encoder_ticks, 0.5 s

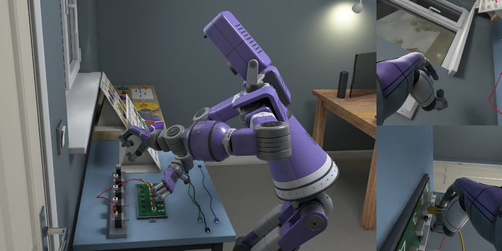R joints 86 19 -102 99 -24 -17 21, 446 184 47, 73 46 -51, -44 88 17, 8, tips 16 31 106, 18 64 108, 7 43 71, -10 40 64. L joints 90 109 -70 128 31 -3 32, 480 366 310, 73 9 -68, -58 61 -54, 14, tips 17 -27 106, 17 -67 108, 6 -44 74, -10 -40 66. Torso joints 402. Base. Camera 0 1576 843, 20 -92 -32, -97 -22 3
3021,2267,892,3171,1770,1859,2292,8,16,31,106,18,64,108,7,43,71,-10,40,64,3073,3290,1248,3508,2399,2013,2413,14,17,-27,106,17,-67,108,6,-44,74,-10,-40,66,402,0,0,2048

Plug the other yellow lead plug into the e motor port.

3065,2323,854,3300,1796,1785,2314,15,17,26,107,17,68,107,7,43,74,-10,41,66,3098,3106,1207,3558,2382,1867,2492,14,17,-27,106,17,-67,108,6,-44,74,-10,-40,66,402,0,0,2048
